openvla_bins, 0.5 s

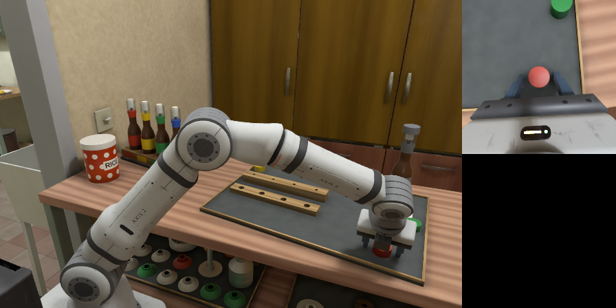R 367 226 777, 26 63 73, 86 19 -47, 61. Base. Camera 1662, -1 -93 -38

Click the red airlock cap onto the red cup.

128 128 128 128 128 128 74 128 128 128
